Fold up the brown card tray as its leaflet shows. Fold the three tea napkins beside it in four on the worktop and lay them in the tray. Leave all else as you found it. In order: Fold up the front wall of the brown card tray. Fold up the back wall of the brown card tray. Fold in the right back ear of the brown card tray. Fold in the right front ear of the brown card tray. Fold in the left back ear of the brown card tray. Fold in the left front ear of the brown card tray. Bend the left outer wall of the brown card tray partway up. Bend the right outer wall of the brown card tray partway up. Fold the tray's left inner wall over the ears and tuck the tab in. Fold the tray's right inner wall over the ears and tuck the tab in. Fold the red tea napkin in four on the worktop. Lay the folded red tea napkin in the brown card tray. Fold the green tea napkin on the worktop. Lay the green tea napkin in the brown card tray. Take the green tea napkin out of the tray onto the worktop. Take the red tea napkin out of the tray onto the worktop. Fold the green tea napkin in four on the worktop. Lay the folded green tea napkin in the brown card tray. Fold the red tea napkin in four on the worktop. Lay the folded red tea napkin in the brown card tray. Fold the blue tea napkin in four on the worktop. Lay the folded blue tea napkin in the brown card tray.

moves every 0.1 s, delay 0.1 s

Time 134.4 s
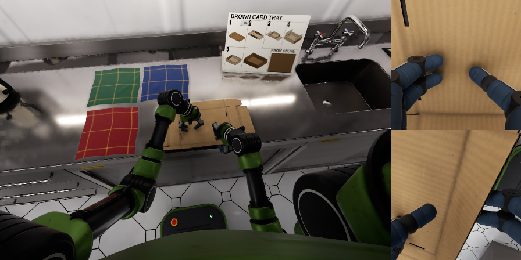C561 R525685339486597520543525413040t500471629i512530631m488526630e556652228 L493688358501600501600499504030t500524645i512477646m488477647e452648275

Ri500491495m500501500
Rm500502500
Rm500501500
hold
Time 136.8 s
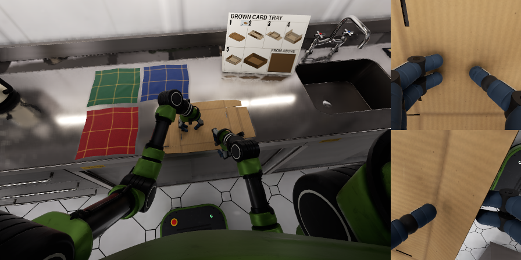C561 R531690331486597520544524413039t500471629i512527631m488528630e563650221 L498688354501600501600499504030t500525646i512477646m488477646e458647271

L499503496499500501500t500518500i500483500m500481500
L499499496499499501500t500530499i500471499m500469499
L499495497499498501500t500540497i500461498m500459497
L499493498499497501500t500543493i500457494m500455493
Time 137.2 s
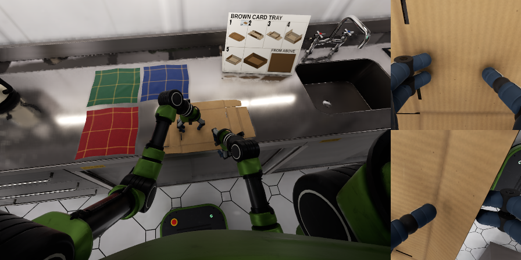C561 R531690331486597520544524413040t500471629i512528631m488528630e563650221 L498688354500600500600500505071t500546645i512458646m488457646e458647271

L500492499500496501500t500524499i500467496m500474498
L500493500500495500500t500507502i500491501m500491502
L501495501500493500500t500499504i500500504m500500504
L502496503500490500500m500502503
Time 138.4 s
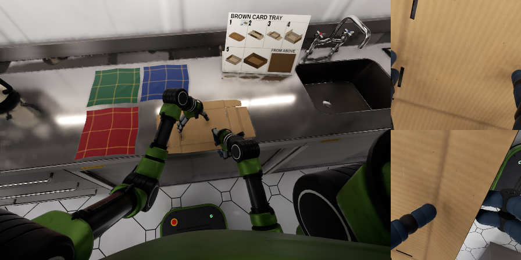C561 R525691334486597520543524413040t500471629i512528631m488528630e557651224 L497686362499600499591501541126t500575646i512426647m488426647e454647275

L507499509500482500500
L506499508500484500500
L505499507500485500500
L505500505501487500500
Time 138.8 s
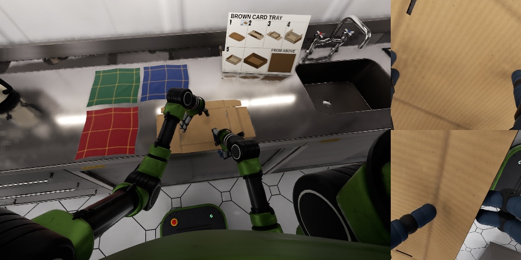C561 R525691334486597520543524413040t500471629i512528631m488528630e557651224 L499685365500600498583501556126t500575646i512426647m488426647e456647276

L505501504501487500500
L505502503501488500500
L504502503500488500500
L503502503500489500500
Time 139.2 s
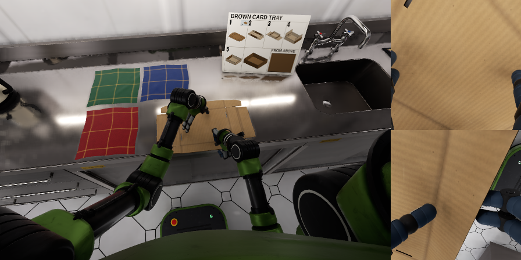C561 R525691334486597520543524413040t500471629i512528631m488528630e557651224 L501686367500600499573501569126t500575646i512426647m488426647e457646276

L503502503500491500500
L502503502500493500500
L502503501501495500500
L501504500
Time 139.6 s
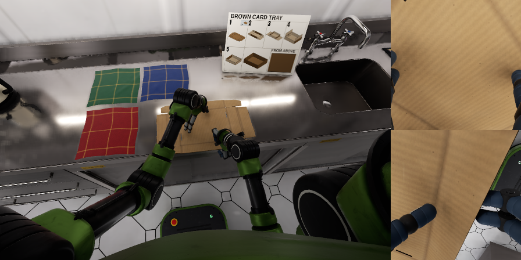C561 R525691334486597520543524413040t500471629i512528631m488528630e557651224 L501687368500600499566501575126t500575646i512426647m488426647e458646277

L500504499
L499504499
L499504499
L499504499
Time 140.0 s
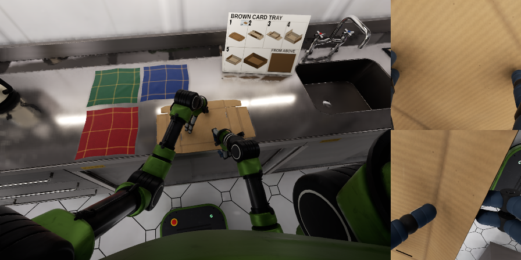C561 R525691334486597520543524413040t500471629i512528631m488528630e557651224 L502688368500600499564501577126t500575646i512426647m488426647e458646276

L499504499
L500504499
hold
hold
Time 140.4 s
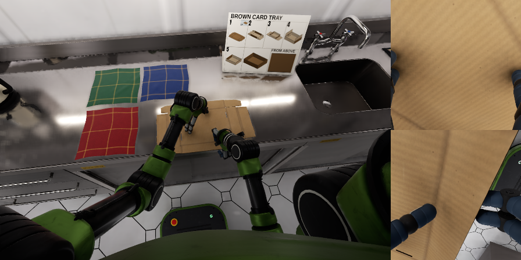C561 R525691334486597520543524413040t500471629i512528631m488528630e557651224 L502689368500600499564500577126t500576646i512426647m488426647e458646276

Lt500499500
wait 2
L499502498
L499504498
L499506498
L499507498
hold
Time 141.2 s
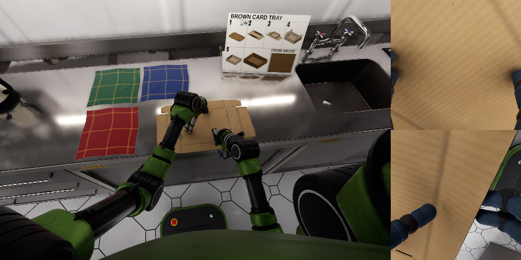C561 R525691335486597520543524413040t500471629i512528631m488528630e557651224 L502690369500600500564500577126t500576645i512425646m488425646e458646276

L499507498499500500500
L499508498i500502500
hold
Lt500498501m500502501
Li500502501
hold
Li500503502m500503501
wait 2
R501502498500499500500
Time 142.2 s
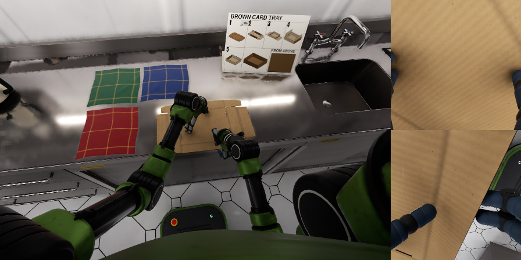C561 R531690331486597520544524413040t500471629i512528631m488528630e563650221 L507689366500600500563500577126t500576645i512425646m488425646e463645273

R502503497
R502501498 Li500504501
R501498500499499500500 Lt500497501i500504502m500503502
R500494502 Lm500504502
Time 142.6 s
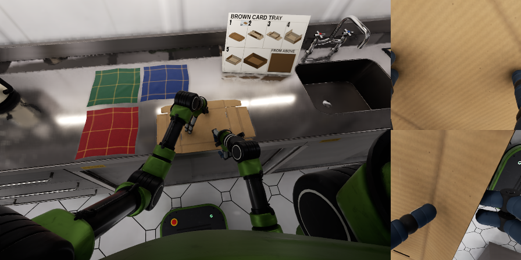C561 R531690331486597520545524414040t500471629i512528631m488528630e563650220 L507689366500600500563500577126t500576645i512425646m488425646e464645273

R500492504498499499500 Li500504502
R499491505498500499500 L499508498
R499490506498500499500 Li500505502
R499490507498500499500 Lt500497502
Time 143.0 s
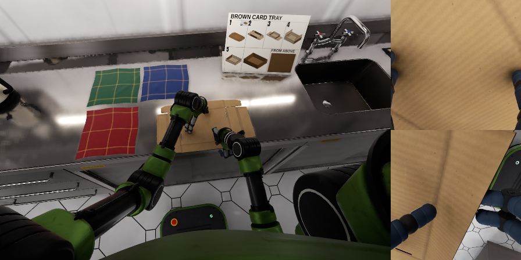C561 R531688332487597518545522414040t500471629i512529631m488528630e562650222 L507689366500600499563501577126t500575645i512425646m488425647e464645273

R499490508497500499500i500498499
R499490510497500498500
R499491511497500498500i500496498 Lm500505501
R499492511497500498500
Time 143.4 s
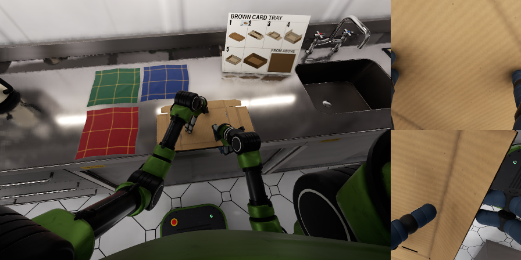C561 R531685334488598515545519413042t500471629i512532632m488528630e561652227 L507689366500600500563500577126t500576646i512425647m488426647e464645273

R498493512497500498500i500494497 Li500505501
R498494512i500493497
R498495513497500499500i500491496
R498496513497500499500 Lt500495502m500503502
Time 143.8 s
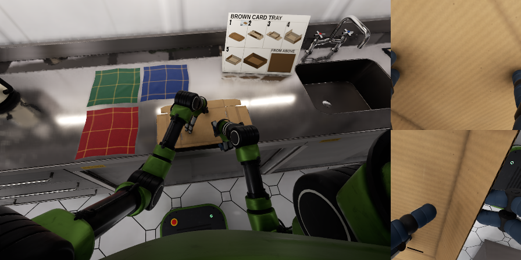C561 R526685341489599513545516412042t500471629i512533632m488528630e554654236 L502690369500600500563500577126t500576645i512426646m488427646e458646277

R498497514497500498500i500490496
R498498513i500489497
R497499514498499498500 Li500504502
R497500513498499499500i500489498
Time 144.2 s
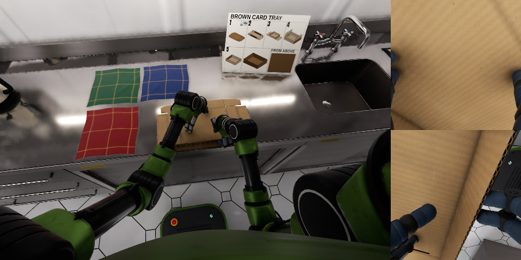C561 R525684344491599510545513412041t500471629i512530630m488528630e553655241 L502690370500600499563500577126t500576645i512426646m488426647e458646278

R497501513497499499500 Lt500495501
R498503512
R498504511498500499500 Lt500494501
R498504510498500499500i500491499 Lt500494502
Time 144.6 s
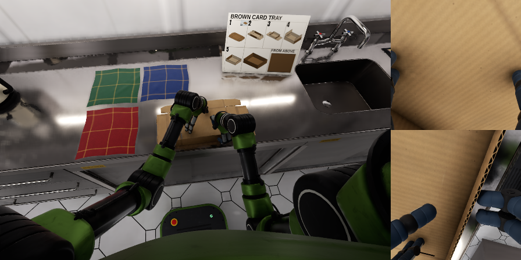C561 R525684348492599507545510412040t500471629i512528629m488528630e552656247 L502690370500600499563501577126t500576645i512426646m488426647e458646278

R498504509498500499500
R498504507 Lt500494503
R498504506i500493499
Ri500494499 Lt500494503
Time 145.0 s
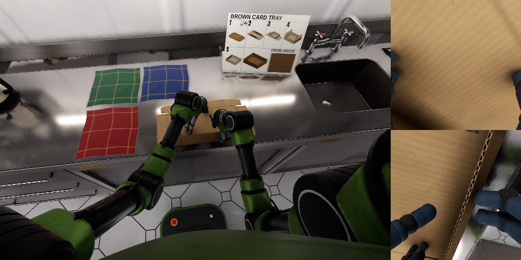C561 R525685350493600505545508411039t500471629i512526630m488528630e552656250 L502690369500600499563501577126t500576645i512426646m488426647e458646278

Lt500494503
Ri500495500
R499502501500499500500
Ri500496500 Li500504502
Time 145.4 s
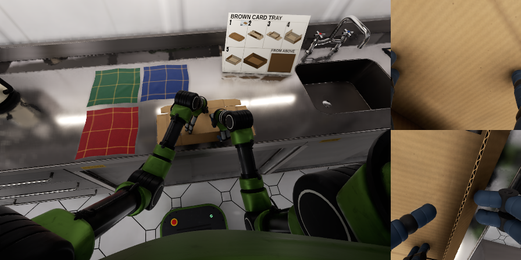C561 R525685351493600505545508411039t500471629i512526630m488528630e552656251 L502690369500600499563500577126t500575645i512426646m488426647e458646277

hold
hold
R499500499499500500500i500497500
R499499497 Lt500494503
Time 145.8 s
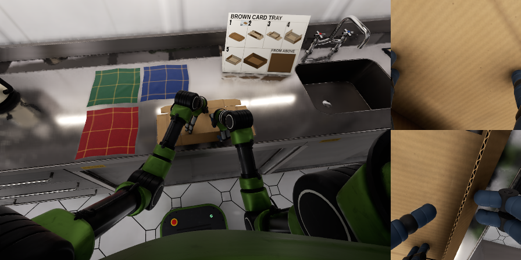C561 R530684347494600505547507412039t500471629i512526630m488528630e557655248 L507689366500600499563500578126t500575645i512426647m488426647e464645274

R499498493
R500498489500500500500i500498500 Lm500503501
R500498486
R501499485 Lt500494502i500505502
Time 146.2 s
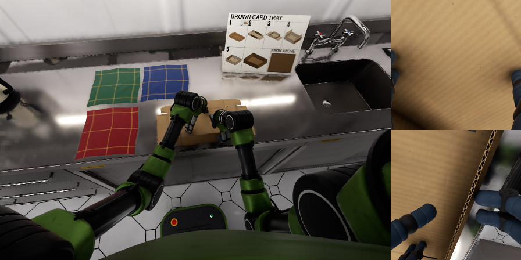C561 R530683345494600504546507412039t500471629i512527630m488528630e558655247 L507688366500600500563500578126t500575646i512426647m488426647e464645273

R501501485i500498500
R501503485i500499500
R501503486 Lt500494502
R500504487
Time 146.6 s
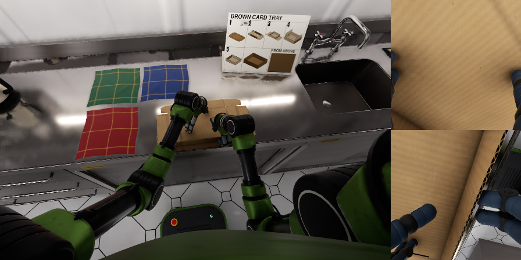C561 R530683341494600504546507412039t500471629i512527631m488528630e559654243 L507689366500600500563500578126t500575646i512426647m488426647e464645273

hold
R500502495 Lt500494502m500504501
Ri500500499
Ri500501500
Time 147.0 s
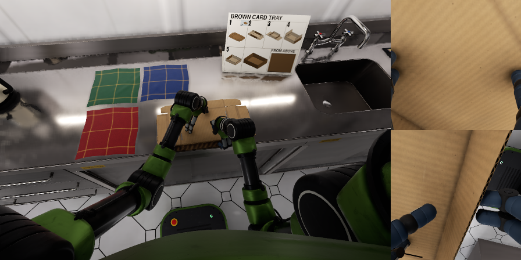C561 R530684338494600504546507412039t500471629i512527631m488528630e559654239 L507689366500600499563500578126t500575645i512426647m488426646e464645273

hold
hold
hold
R504496504
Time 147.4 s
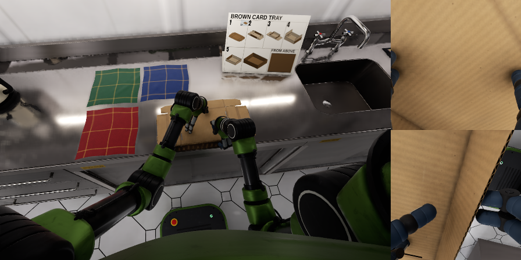C561 R531684338494600504546507412040t500471629i512528631m488528630e559654239 L507689366500600499563500578126t500575645i512426647m488426646e464645273

R507493508
R507492512
R504493514 Li500506501m500503502
R500496515i500499499
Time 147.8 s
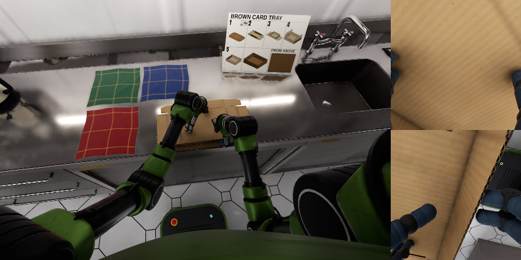C561 R532683340494600504546507412040t500471629i512529631m488528630e559654241 L507689366500600499563500578126t500575645i512426647m488426646e464645273

R498498516
R498500516i500497498 Lt500494503m500504502
R498501516 Li500505502
R498503515
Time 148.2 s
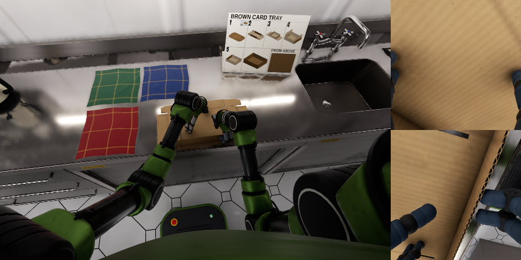C561 R532682345494600504546507412041t500471629i512531631m488528630e558655246 L507689366500600499563500578126t500575645i512427646m488426647e464645273

R498504514i500495498
R498506513i500493498 Li500504502
R498507512i500492498
R499507511i500492498 Lm500503501
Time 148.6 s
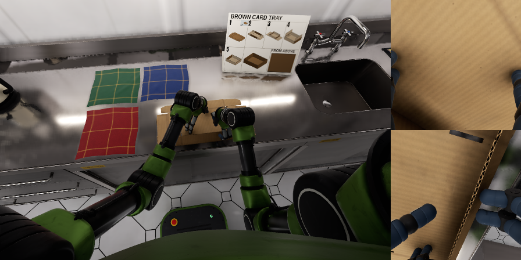C561 R531684349494600504546506411042t500471629i512532631m488528630e557655250 L507689366500600499563500578126t500575646i512427646m488426647e464645274

R499506509i500491498
R499506507i500490498 Li500503502
R499506505i500490498 Lt500493502
R499505505i500489498
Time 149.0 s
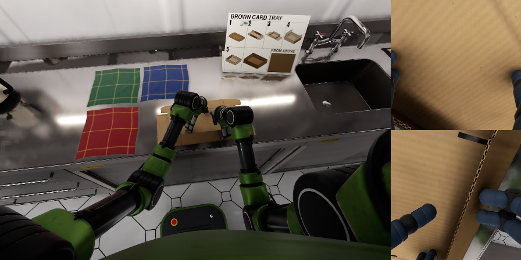C561 R531685351494600504546506411042t500471629i512532630m488528630e557655252 L507688366500600500563500578126t500575646i512427647m488426647e464645274

Ri500489498
Ri500489499 Lm500503500
Ri500488499 Lt500495502
R499501501 Li500502501m500502500
R499499499i500487499
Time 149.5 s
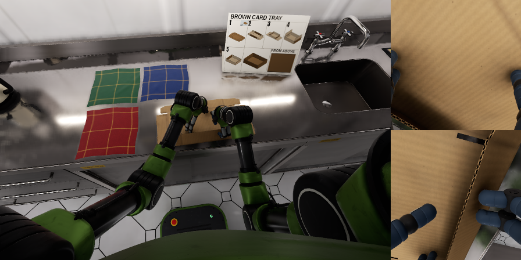C561 R531686352494600504546506411041t500471629i512531630m488528630e557655253 L507689366500600500563501578126t500574646i512427647m488427646e464645274

R499497496 Lt500495502
R500495492 Li500502500
R500494488i500489498 Lt500496502
R501493485 Lm500501501
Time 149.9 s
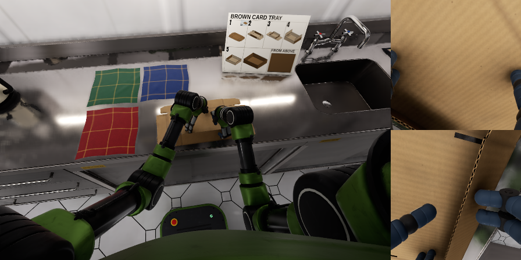C561 R526686354494600504545506411039t500471629i512526631m488528630e551656255 L502690370500600500564500577126t500574646i512426647m488427646e458646278

R501494483i500495499
R502496481i500498499
R502499480i500500499
R502501481i500502500 Lt500497501m500502501
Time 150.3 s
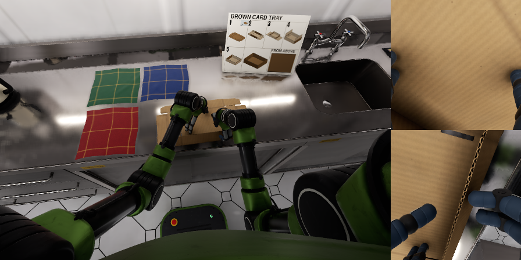C561 R532683346494600504546507412036t500471629i512520629m488528630e558655247 L507688366500600500563500578126t500574646i512426646m488426646e464645273

R501503482i500503501
R501503485i500503501 Li500502501
R501503489i500504501 Lm500501501
Ri500504501 Lt500498501
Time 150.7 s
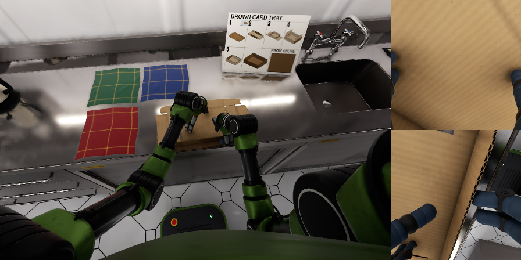C561 R533683341494600504546507412038t500471629i512523630m488528630e559654241 L507689366500600500563500578126t500574646i512426646m488426646e464645273

hold
Ri500502500
hold
Ri500501500 Lt500498501i500502501
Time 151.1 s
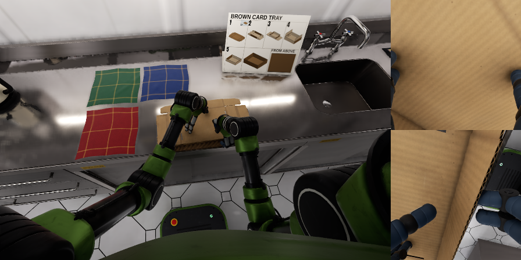C561 R533684339494600504546507412039t500471629i512527631m488528630e559654240 L507688366500600499563500578126t500574646i512426647m488426647e464645273

R499499499
R500496499 L499505497
R500492498 L499501496t500499501
R500488498 L499497494
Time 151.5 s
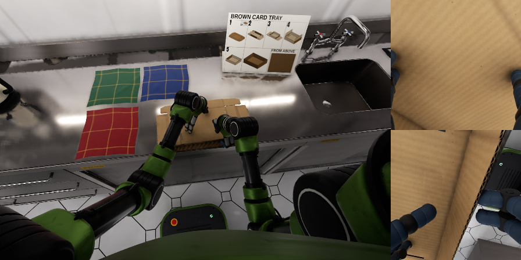C561 R533683339494600504546507412040t500471629i512528630m488528630e559654240 L507688366500600499563500578126t500575646i512427647m488427647e464645273

R500487498 L499494490500503500500i500501501
R500486498 L499493484500505500500
R499485498499500499500 L499493479500506500500i500499499m500499499
R499485498 L499496476500507500500t500500499i500499499
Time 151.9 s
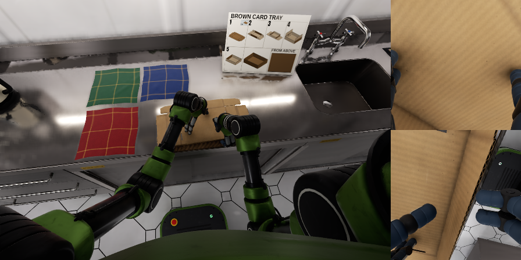C561 R528680342494600504546507411040t500471629i512528631m488528630e553655243 L502688366500600499566501575126t500574647i512428648m488427647e457647275

R499486499 L499499475500508500500t500501499
R500487499499500499500 L498504478500507500500
R500488500498500499500 L499506483500505500500i500499500
R500489501 L499508488
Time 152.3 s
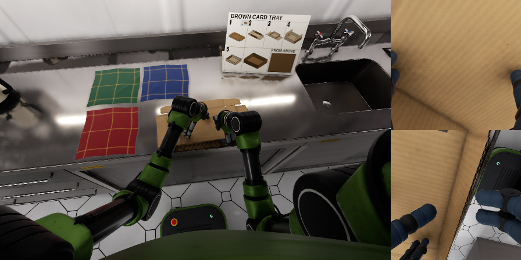C561 R533675338495600503546505412040t500471629i512528631m488528630e558654243 L506687355500600499571501570126t500574646i512427647m488426647e461648266

R500490503497500498500 L500508494
R500491508496500498500 L500508497
R501491514495500497500 L500507498
R501491521494500497500 L499507498499501500500
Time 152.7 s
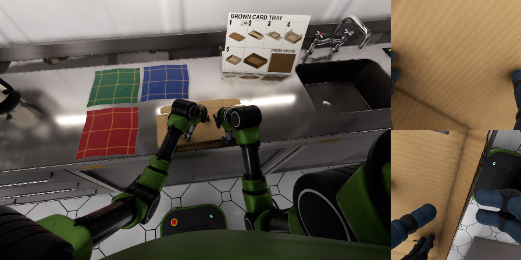C561 R533672340496600500547501411040t500471629i512528631m488528630e558655247 L507688354500600500572500569126t500575645i512425646m488426646e461649264

R502491527494500496500
R503493532493500495500 L499507497i500501500
R503493535492500495500 L500507495
R503494536492500494500 L500507493
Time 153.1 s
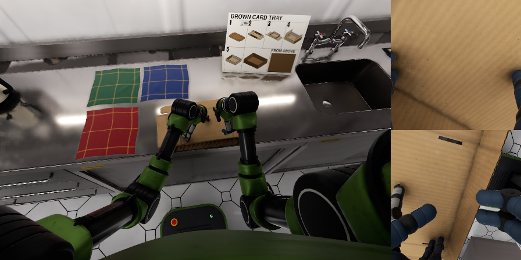C561 R534670348501600493546493412040t500471629i512528631m488528630e555654260 L507689354500600499572500569126t500575645i512425646m488426646e461649264

R503495535492500494500 L500506492i500502501m500500501
R503499534492500494500 L501506490
R503503533491500494500 L501506488
R503508533491499494500 L501507486
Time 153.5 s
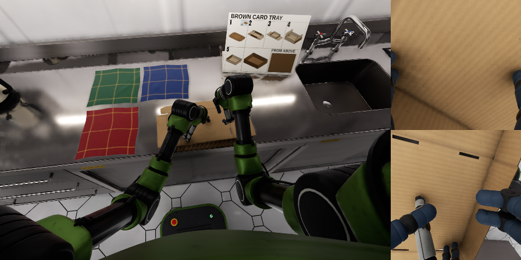C561 R535669359507598483546482413040t500471629i512528631m488528630e553651275 L507689352500600499572501569126t500576645i512426646m488426647e461649263

R503512534491499494500 L501507485t500498501m500501500
R502516533491499494500 L501507484
R502519532491499494500 L501507483t500497501
R501520528492499495500 L501506481
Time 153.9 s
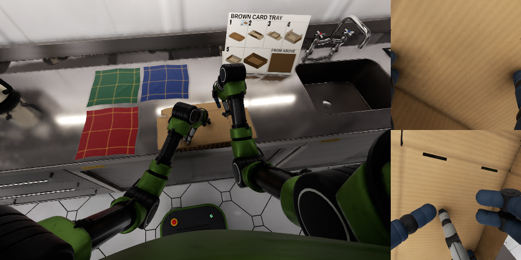C561 R536673369513595473545470416040t500471629i512528631m488528630e550647288 L507689349500600499573501569126t500577645i512426647m488426647e460650261

R501520523493499496500 L502506480
R501518517495499496500 L502506479t500496502
R501516511496499497500 L502506479
R500514506497499498500 L501506480
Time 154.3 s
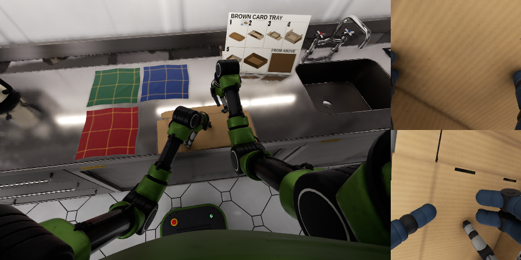C561 R537679376518592466544461419040t500471629i512528631m488528630e549642297 L508689344500600499573501569126t500577645i512426647m488426647e459651256

R500513502 L501507481t500495502
R499511501498500499500 L501507483
R500510499 L501507484
R499509499499500499500 L501506485
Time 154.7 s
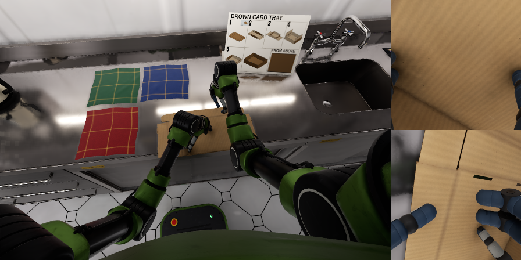C561 R537683378520591463544458420040t500471629i512528631m488528630e548640300 L509689339500600500573500569126t500576645i512425646m488425646e458652253

R500509499499500499500 L501506486t500495502m500502501
R500508499 L501506487
R500508499 L500506489i500502501
R500507499 L500507490
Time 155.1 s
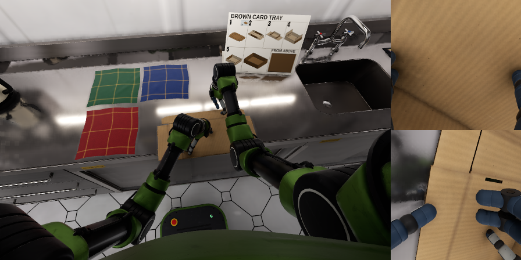C561 R537686377521590462543457421040t500471629i512528631m488528630e548640300 L509689336500600500573500569126t500576645i512425646m488425646e457653250

R500507500 L500507491m500503501
Lt500495503
Lt500494503i500503501
hold
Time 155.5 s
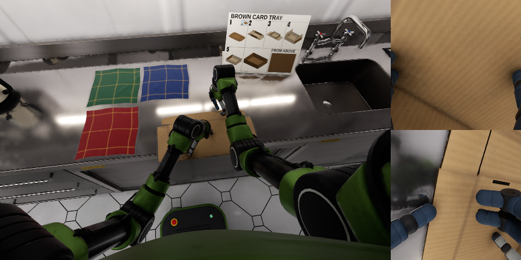C561 R537688378521590462543457421040t500471629i512528631m488528630e548640300 L510689335500600500573500569126t500576645i512426647m488426646e456653249

hold
R499500500
R499501502 Lt500493502
R499501503 L500506495500500500500
L500506495501500500500m500503501
L500506495502500501500
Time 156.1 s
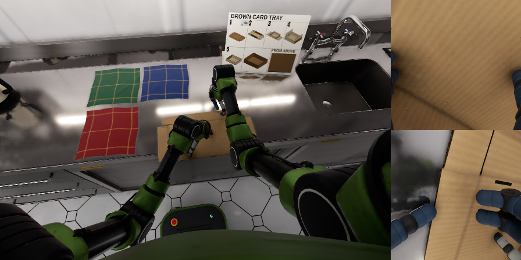C561 R537689378521590462543457421040t500471629i512528631m488528630e548640301 L510689334500600500573500569126t500576645i512426646m488426646e456653249

L499505496504499501500
L499505495505499500500
L499505495506499500500
L499505495506500500500i500503502
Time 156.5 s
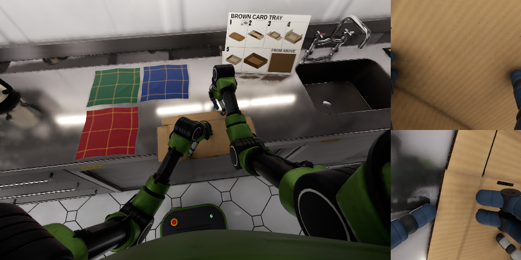C561 R537689379521590462543457421040t500471629i512528631m488528630e548639301 L510688334499600503573499569126t500573646i512426646m488425646e456653247

L499505495506500500500t500497502
L499505495506499500500
L499506496505499499500t500498501
L499506496504499499500m500503502
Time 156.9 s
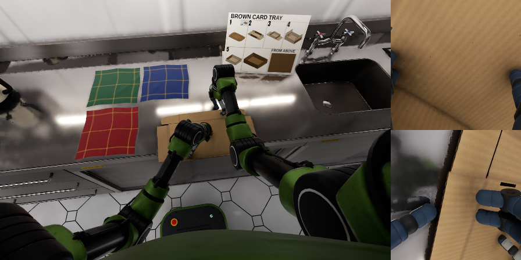C561 R537689379521590462543457421040t500471629i512528631m488528630e548639301 L510688334497600508573496568126t500573647i512426647m488426646e455654245

R500499498 Lt500498500i500502500
R500499497 Lt500499500
R500499495
R500500493 Lt500499500
